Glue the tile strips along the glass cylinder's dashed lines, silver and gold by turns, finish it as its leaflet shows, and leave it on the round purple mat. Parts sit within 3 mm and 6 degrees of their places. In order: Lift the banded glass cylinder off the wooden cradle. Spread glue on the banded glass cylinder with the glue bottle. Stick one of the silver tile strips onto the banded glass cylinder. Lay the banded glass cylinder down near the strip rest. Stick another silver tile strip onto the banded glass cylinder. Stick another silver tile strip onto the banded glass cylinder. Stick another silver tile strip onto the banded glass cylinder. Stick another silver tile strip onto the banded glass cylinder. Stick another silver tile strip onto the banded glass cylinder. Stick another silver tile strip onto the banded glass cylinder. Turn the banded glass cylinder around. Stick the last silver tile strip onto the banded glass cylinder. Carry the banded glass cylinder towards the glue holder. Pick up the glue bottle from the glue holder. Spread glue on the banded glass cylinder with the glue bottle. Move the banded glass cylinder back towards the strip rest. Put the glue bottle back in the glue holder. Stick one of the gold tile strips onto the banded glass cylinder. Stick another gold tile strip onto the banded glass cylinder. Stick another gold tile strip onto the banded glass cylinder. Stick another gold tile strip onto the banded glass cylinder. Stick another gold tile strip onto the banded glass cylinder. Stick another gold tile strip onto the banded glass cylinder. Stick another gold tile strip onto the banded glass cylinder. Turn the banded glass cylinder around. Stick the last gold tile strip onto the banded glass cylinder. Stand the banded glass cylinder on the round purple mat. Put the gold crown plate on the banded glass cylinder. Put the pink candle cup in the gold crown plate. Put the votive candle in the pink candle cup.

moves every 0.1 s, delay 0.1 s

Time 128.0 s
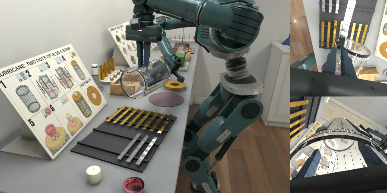C523 R504575473446501416552422465082e515536582 L501553446500600500412500547012e563515408

L524500547501505499500e490490505
L520501539501504499500e489491506
L516501530501503499500
L509500517
L503500506
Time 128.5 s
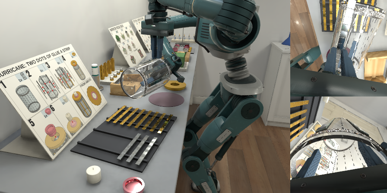C523 R504575473446501416552422465082e515536582 L512552468500600500416500555012e558510411

hold
L500500501
hold
hold
hold
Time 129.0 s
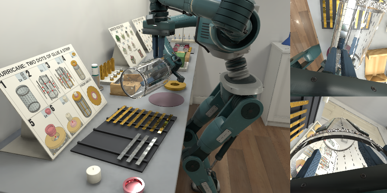C523 R504575473446501416552422465082e515536582 L512552469501600501416500555012e557509411

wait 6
L493503505
L486506511499500501500
L482509513
L483510513499500501500
L489511508
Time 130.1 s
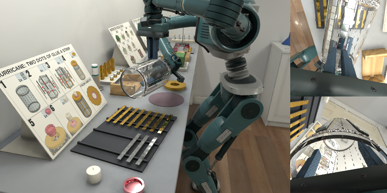C523 R504575473446501416552422465082e515536582 L506555474500600499417501555012e552507414

L496510503
L500506500
hold
hold
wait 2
L500501500500500500515
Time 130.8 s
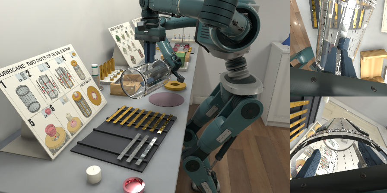C523 R504575473446502416552422465082e515536582 L504558475500600499416500555012e549507416

L500501500500500500504
L500497500
L500486498
L497477490500499500500
L493479471500497500500
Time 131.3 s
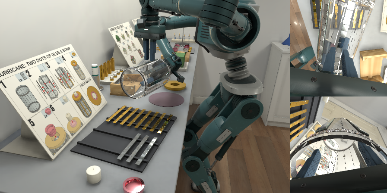C523 R504574473446501416552422465082e515536582 L504555474500600499416500555016e549507416

R500499500500500503500 L489487454500495500500e522509486
R500499500503500508500e500500499 L487497444500495500503e523512486
R500498500507500513500e500501501 L487506444500495500500
R500497500510500518500e500504503 L488517448500495500500
R500498500512500521500e500503502 L490527454499496500500
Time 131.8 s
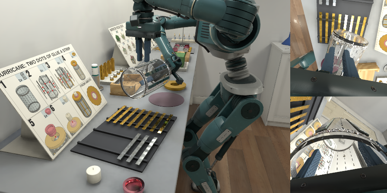C523 R504575473446502416562433459082e515536582 L498552448500600500412500547019e559512410

R501498500513500522500e500501500 L491535462499497500500
R501498500512500522500e500500499 L492539468500497501500
R500498500511500522500e500500500 L494541471
R500498500511500520500e500501501 L494542473500498500500
R500498500509500516500 L494542474499497500500
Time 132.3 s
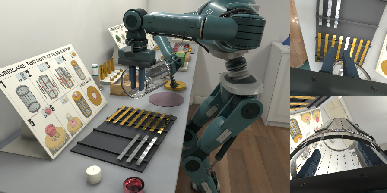C523 R504575473446501416581474448082e515536582 L494572429500600500410500543019e565520407

R500498500506500511500e500503502 L494542473
R500498500502500506500 L494541473500498501500
L494539475500497501500
L495533479
L496524485500499500500
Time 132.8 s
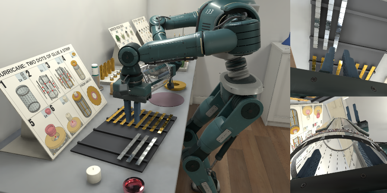C523 R504575473446502416584490446082e515536582 L491594415500600500408500538019e564523407

L498512493
hold
hold
hold
L500499500
hold
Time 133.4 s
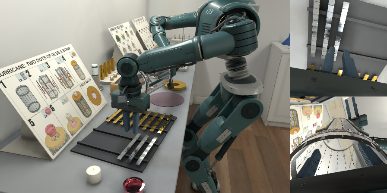C523 R504575473446502416584489447082e515536582 L491599412500600500407500538019e562524407

hold
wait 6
L502510499500499501500
L504521499
L504524499500499500500
L502520499
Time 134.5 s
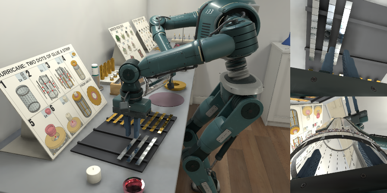C523 R504575473446502416584489447082e515536582 L492605411500600500407500537019e563525407

L501512500
hold
hold
L500499500500500500488
hold
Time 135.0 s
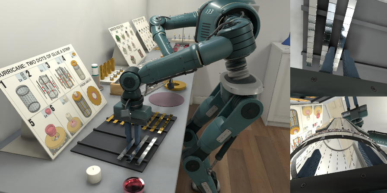C523 R504575473446502416584489447082e515536582 L492609411500600500407500536019e561526407

hold
hold
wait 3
L500487501
L500473502
L500459507
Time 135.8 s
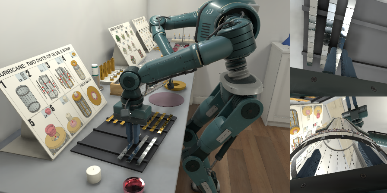C523 R504575473446502416584489447082e515536582 L492607411500600500407500536012e562526407

L500450512500501500500
L501444516500502500500
L501442519500502499500
L502442522500502499500
L503445526500502499500
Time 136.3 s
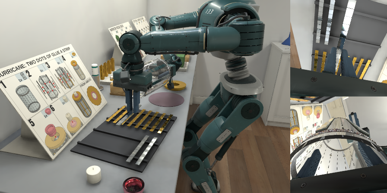C523 R504575473446502416584489447082e515536582 L492581418499600500408499538012e566523406

L508451531500503499500
L512457536500504499500
L517467542500504500500e496487503
L521477546500505500500e496488503
L523486548500505499500
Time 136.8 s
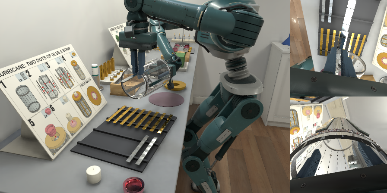C523 R504575473446502416584489447082e515536582 L496556436500600500410500544012e564517407

L525493549500505499500
L525498549500505500500
L525500547500505500500
L521501539500504499500
L516501530501503499500
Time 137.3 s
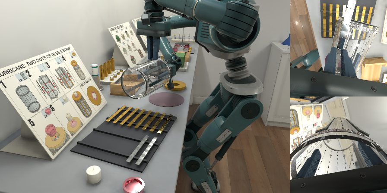C523 R504575473446502416584489447082e515536582 L509552461499600498415500552012e559513409

L508500517
L503500506
hold
hold
hold
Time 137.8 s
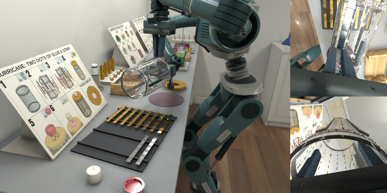C523 R504575473446502416584489447082e515536582 L513552469500600499416501554012e556511411

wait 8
L493503505
L485506510499499500500e486490509
L481510513
L482511512500499501500
L489512507500499501500
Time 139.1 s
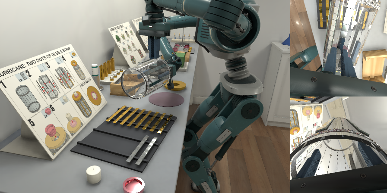C523 R504575473446502416584489447082e515536582 L507554473501600498416502554012e551508414

L497511503
L500506501
hold
hold
hold
hold
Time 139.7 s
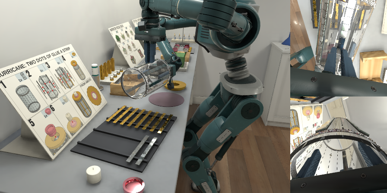C523 R504575473446502416584489447082e515536582 L504558475500600498415501553012e548509416

L501501500500500500514
L500501500500500500504
hold
hold
L501494499
L500484498
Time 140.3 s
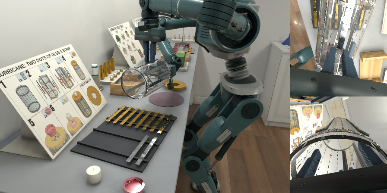C523 R504575473446502416584489447082e515536582 L504559475500600498415501553016e548509416

L497479488500499500504
L493481472500498500500
R500498500501500504500 L490487457501497500500
R501498500504500509500e500503502 L488496449501496500500
R501498500507500515500e500503501 L488505448500496500500
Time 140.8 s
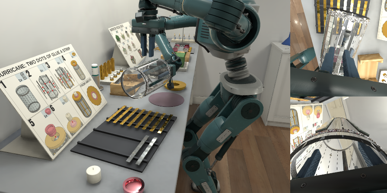C523 R504575473446502416584491446082e515536582 L502550464500600499414500551020e554510412

R500498500511500520500e500502501 L490513451500497500500
R500498500513500522500e500498499 L493521456500497500500
R500498500513500522500e500499500 L495528462499497501500
R500498500512500522500e500503502 L497533467499497501500
R500498500511500521500e501506500 L498536471500498500500
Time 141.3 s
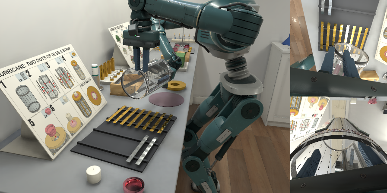C523 R504575473446502416580532450082e515535582 L498559438500600500411500545020e564518407

R500498500510500519500e500502501 L499537473500498500500
R501498500508500515500e500503502 L500537474500498500500
R501498500505500510500e500506504 L500538474500498500500
L499537475500498501500
L500537474500498501500
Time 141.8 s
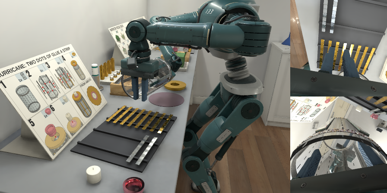C523 R504574473446502416566563459082e515537583 L497579423501600500409500541020e569524405

L500537474500498500500
L500533477500498500500
L500526482500498500500
L500517488
hold
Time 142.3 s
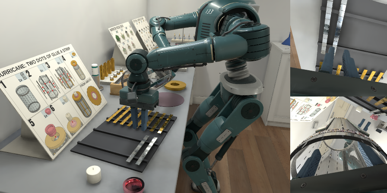C523 R504575473446502416566563459082e515537583 L497597410501600501407500538020e570526405

L500501499499500501500
hold
hold
R500498500
hold
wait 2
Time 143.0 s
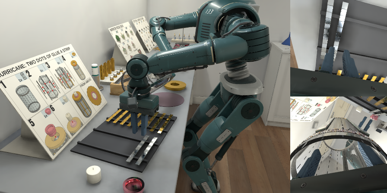C523 R504575473446502416566563459082e515537583 L497599409500600500407500538020e570526405

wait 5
L503510500500499500500
L505520499
L504523498
L502520499
L501512500
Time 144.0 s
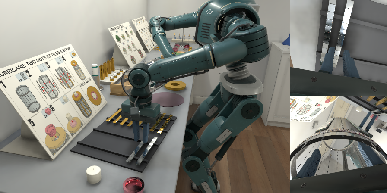C523 R504575473446502416566563459082e515537583 L498607409500600500407500537020e569527405

hold
hold
L501499500500499500488
hold
hold
